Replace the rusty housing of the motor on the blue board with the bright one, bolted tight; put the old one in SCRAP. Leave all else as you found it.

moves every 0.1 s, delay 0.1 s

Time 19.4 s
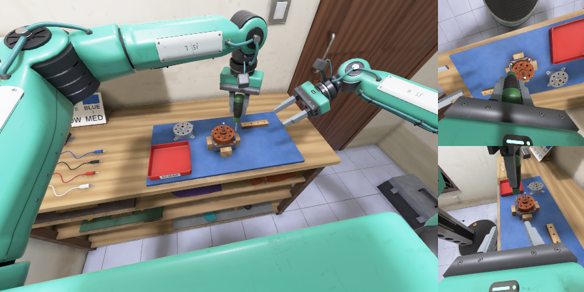C551 R550588353420558484480499598060e652562289 L515584353500600500405500532029e430532317 E490550

L500504499500477500500
L500501499500452500500
L499501499500440500500
L499501499500437499500
L499501499500437499500e501489497
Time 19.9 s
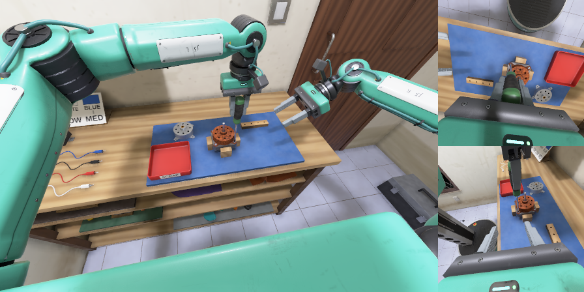C551 R550588353420558484480499598060e652562289 L515585353500600499409500458029e430530316 E490550

L500501499500437500500
L500500499500437500500
L500500499501437500500
L499500499501437499500
L499500500501437499500e504485495
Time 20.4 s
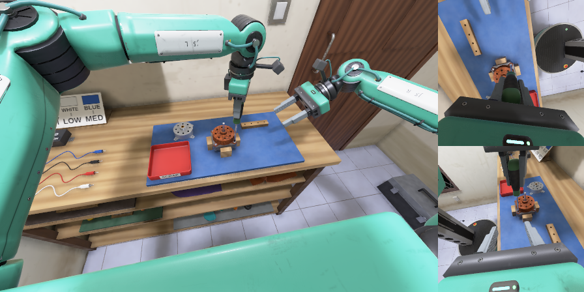C551 R550588353420558484480499598060e652562289 L516585353501600500499500400029e431523314 E490550

L499500500501437499500
L500500500501438500500
L500500500501438500500
L500500500501437499500e509482492
L499499500501437499500
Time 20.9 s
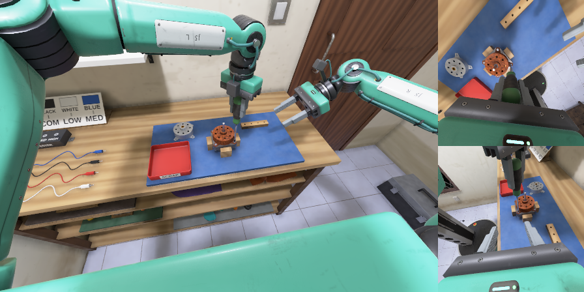C551 R550588353420558484480499598060e652562289 L515585353500600500590500456029e434514311 E490550

L500499499502438500500
L500499500502438500500
L500499500501438500500
L499499500501437499500e515481489
L499499500502437500500
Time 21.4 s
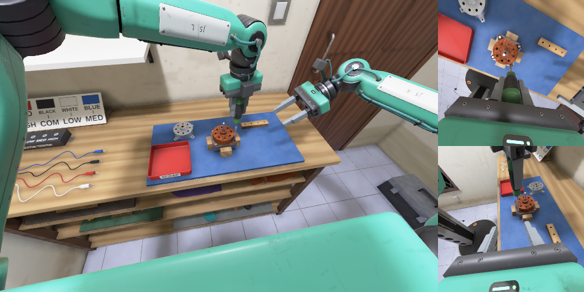C551 R550588353420558484480499598060e652562289 L515585353500600500579500561029e440505306 E490550

L499498500502438500500
L500497500502442500500
L499491500502462500500
L499484500502489500500
L499487499501522500500
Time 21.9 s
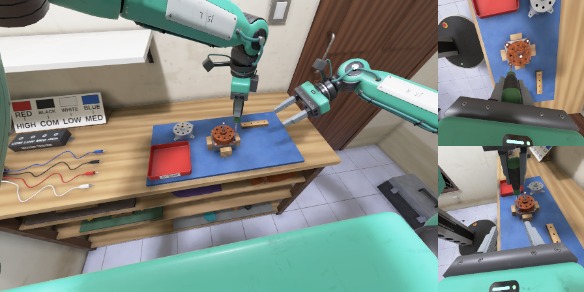C551 R550588353420558484480500598060e652562289 L515583353499600501514499599029e445497300 E490550

L499494499500548500500
L499499499500560500500
L499500499500562500500
L499500498500562501500
L499499498500562501500e491520512
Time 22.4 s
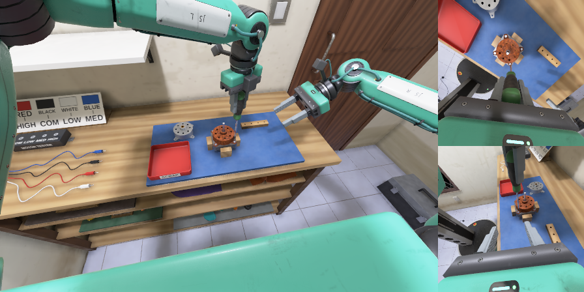C551 R550588353420558484480499598060e652562289 L515581353500600501591500542029e438505306 E490550

L500499498500562500500
L500499498500563500500
L499500499500563500500
L499499499500562500500e494518508
L499499498500562500500
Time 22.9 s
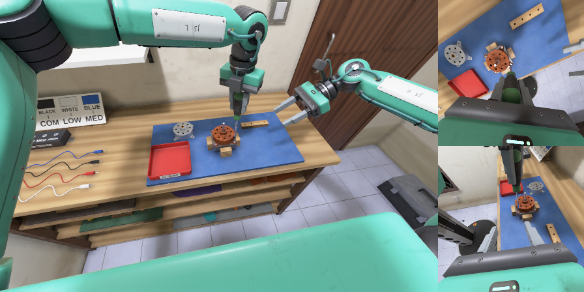C551 R550588353420558484480499598060e652562289 L515581353501600501578500437029e433515311 E490550

L500499498501562500500
L499500498500562500500
L499500498500562500500e499515506
L499499499500563500500
L499498498500563500500
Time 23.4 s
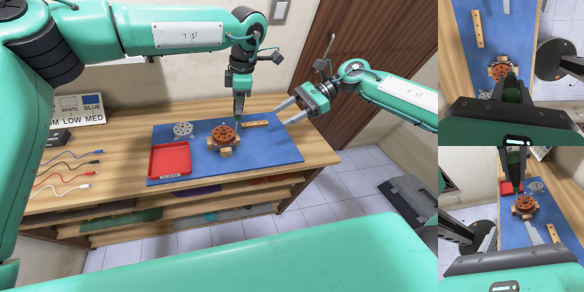C551 R550588353420558484480499598060e652562289 L516581353501600500477500403029e431523314 E490550

L499499498500562500500
L499499499500562500500
L499499499500563500500
L500499498500559500500e503510503
L500500498500538500500
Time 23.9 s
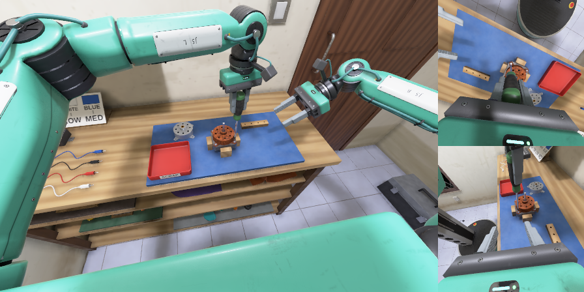C551 R550588353420558484480499598060e652562289 L515581353500600499403500477029e430530316 E490550

L499499498
hold
hold
R499499499 L499503499501519500500
L499507499501535500500
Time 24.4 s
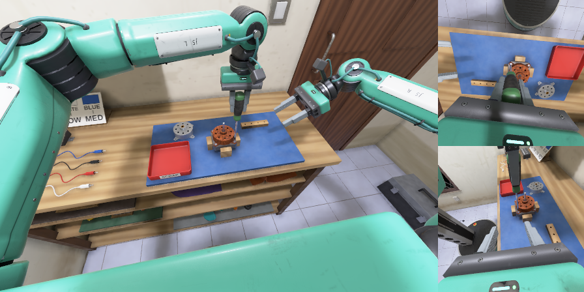C551 R550588353420558484480499598060e652562289 L515582353500600499400500499029e430531316 E490550

L499509499500528500500
L499507499500507500500
L499504499500477500500
L499500498500452500500
L499500499500440500500
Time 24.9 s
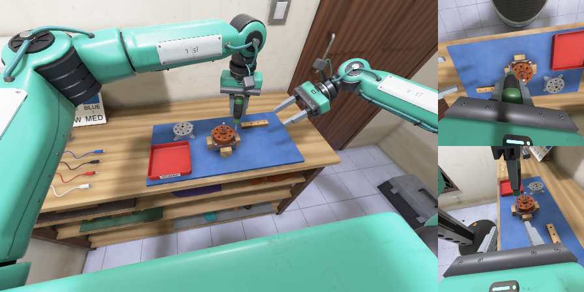C551 R550588353420558484480499598060e652562289 L515585353500600500400500490029e430533317 E490550

L499500499500437500500e503488497
L499500499500437500500
L500500499501437500500
L500500499500438500500
L499500500500438500500
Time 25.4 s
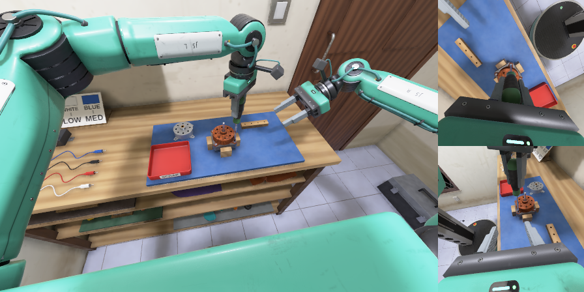C551 R550588353420558484480499598060e652562289 L516585353501600500466500406029e430526315 E490550

L499500500501437500500e504486496
L499500499501437500500
L499500499501438500500
L499499500501438500500e507484494
L499499500501438500500
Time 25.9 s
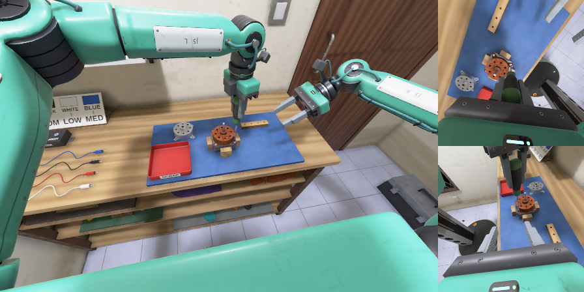C551 R550588353420558484480499598060e652562289 L515585353501600500569499428029e432519312 E490550

L499499500501437500500
L499499499502437500500
L499499500502437500500e512481491
L499499500501438500500
L499499500501438500500
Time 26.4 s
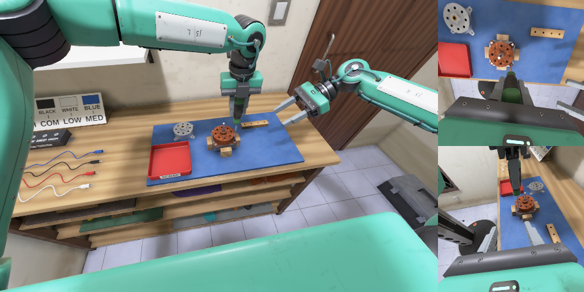C551 R550588353420558484480499598060e652562289 L515585353500600500595500532029e436510308 E490550

L499498500501438500500
L499498500502438501500e518480488
L499498500502437501500
L499497500502441501500
L499490500502463500500
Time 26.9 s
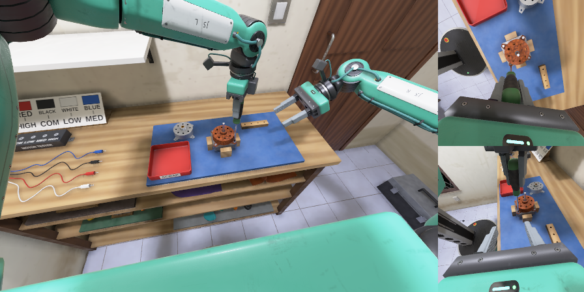C551 R550588353420558484480499598060e652562289 L515585353499600500514501599029e443500303 E490550

L499484500502490500500
L499487499501522500500
L499495498500547501500
L499500499500560501500
L499500499500562500500
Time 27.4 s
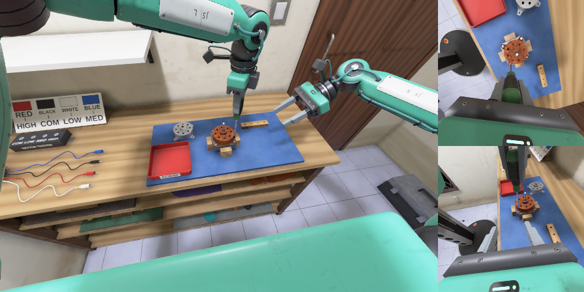C551 R550588353420558484480499598060e652562289 L515581354499600502555499584029e440502304 E490550

L499499498500562500500e490520512
L499499498500562501500
L500499498500563501500
L500499499500563500500
L499499499500562500500
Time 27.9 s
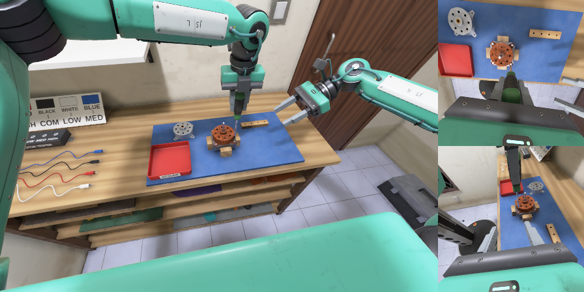C551 R550588353420558484480499598060e652562289 L515581354500600502599500487029e434512309 E490550

L499500498500562500500e495517508
L499500498500562500500
L499499498500562500500
L499499498500562500500
L499499498500563500500
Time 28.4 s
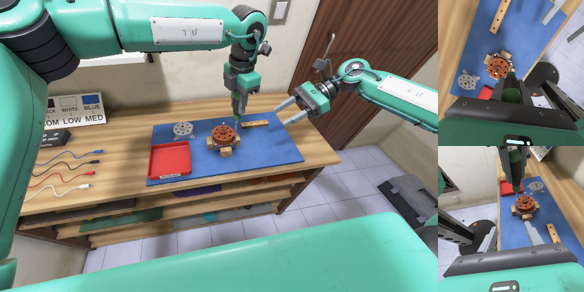C551 R550588353420558484480499598060e652562289 L515581353501600501532500405029e431521313 E490550

L499499498500563500500
L500499499500562500500e502513505
L500499499500562501500
L500499498500563501500
L499500498500563500500
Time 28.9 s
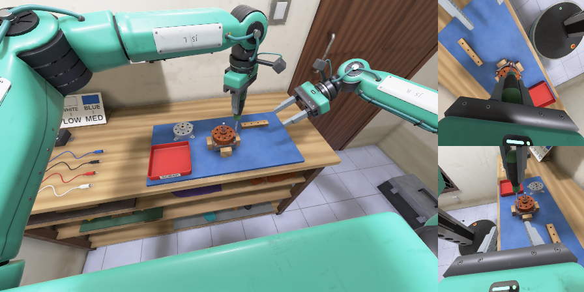C551 R550588353420558484480499598060e652562289 L516581353500600500428500430029e430528315 E490550

L498499498500558500500
L498499499500537500500
L499498498500515500500
hold
hold
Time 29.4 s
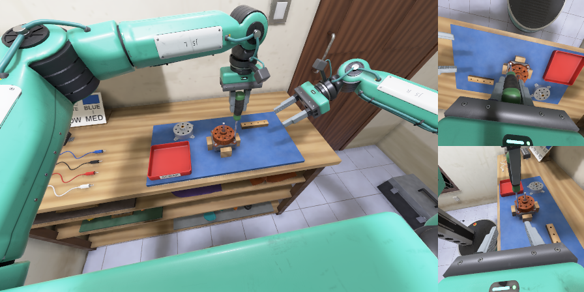C551 R550588353420558484480499598060e652562289 L515581353500600499402500479029e430531316 E490550

L499504499500519500500
L500509500500534500500
L500510499500527500500
L499507499500507500500
L499504498500477499500e499497499
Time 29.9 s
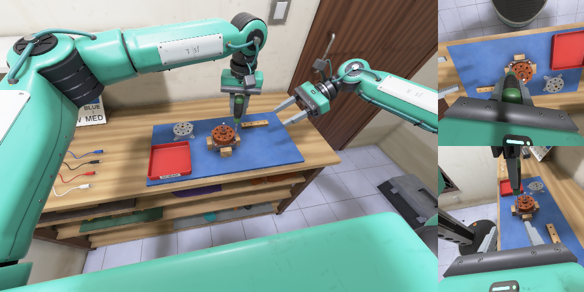C551 R550588353420558484480499598060e652562289 L515585353499600499401500511029e430535317 E490550

L499501499500452499500
L500501499500440500500
L500501499500437500500
L500501499500437500500
L499501499500436499500
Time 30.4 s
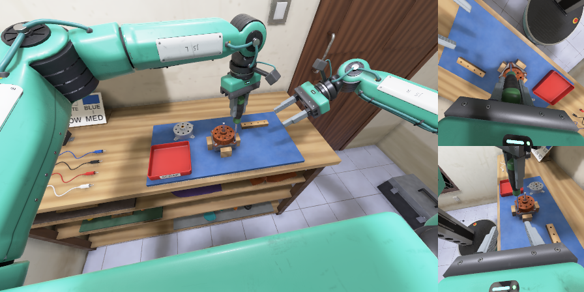C551 R550588353420558484480499598060e652562289 L515585354500600499435500424029e430530316 E490550

L499501499500436499500e501487496
L499501499501436499500
L500501499501437500500
L500501500500437500500
L500500500500436500500
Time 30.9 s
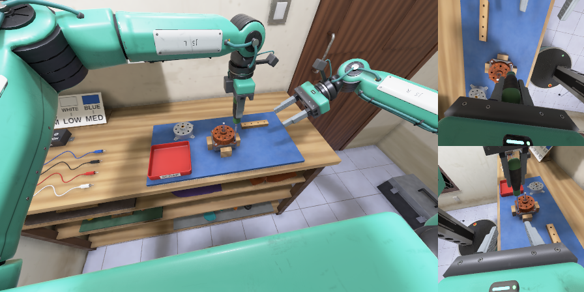C551 R550588353420558484480499598060e652562289 L515585354501600500541500409029e431523314 E490550

L499500500501436500500
L499500499501437500500e507482493
L499500499502437500500
L500500499502437500500
L500500500501437500500
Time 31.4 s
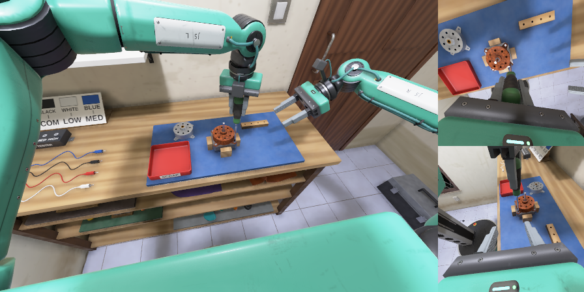C551 R550588353420558484480499598060e652562289 L515585353500600501600500498029e434514310 E490550

L499500501501438500500
L499499500501438500500
L499499500501437500500e514481490
L499499500502437500500
L499499500502438500500
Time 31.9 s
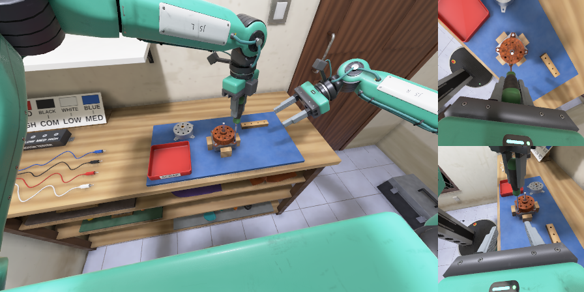C551 R550588353420558484480499598060e652562289 L515585353500600500545501589029e440505306 E490550

L499498500501442500500
L499491500501462500500
L499485500502489500500
L499487499501523501500
L499494498500548501500
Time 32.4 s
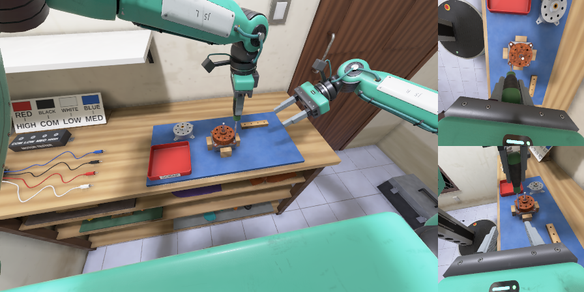C551 R550588353420558484480499598060e652562289 L515581354499600501504499600029e442500302 E490550

L499499499500560500500
L499500499500562500500
L499500498500562500500
L500499498500562500500
L500499498501562500500e493518509
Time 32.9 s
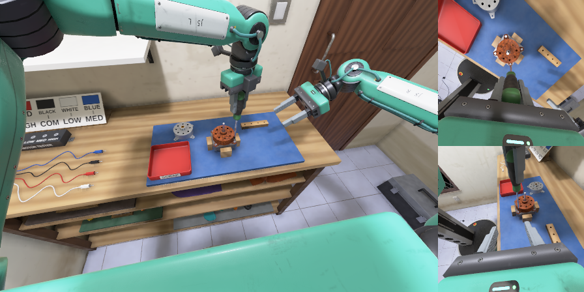C551 R550588353420558484480499598060e652562289 L515581353500600501591500542029e435510308 E490550

L499499499501562500500
L499499499500562500500
L499499499500562500500
L500500498500563500500
L500500498500563500500e498517507
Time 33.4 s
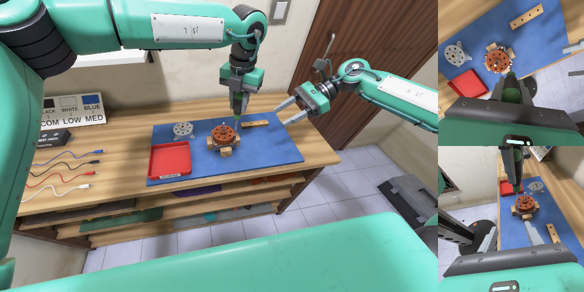C551 R550588353420558484480499598060e652562289 L516581354501600501577500436029e431519312 E490550

L499499498500562500500
L499498498500562500500
L499499498500562500500
L499500499500563500500
L499500499501563500500e501512504
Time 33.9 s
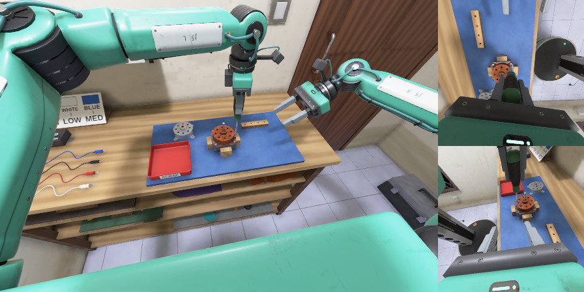C551 R550588353420558484480499598060e652562289 L516581354501600500476500403029e430527315 E490550

L499499498501562500500
L499498498500562500500
L499499498500558500500
L499500499500538500500
L499499498500515500500
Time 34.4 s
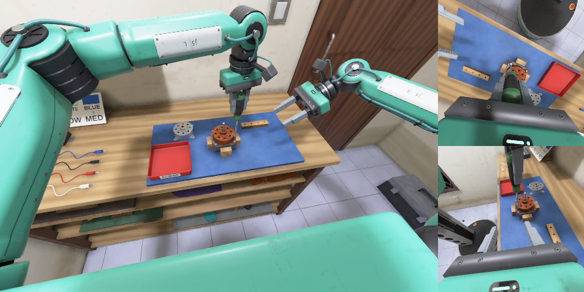C551 R550588353420558484480499598060e652562289 L515581353501600499406500466029e430532316 E490550

hold
L500499498500500500500
L500499499500503500500
L499503499500519500500
L499507499500533500500
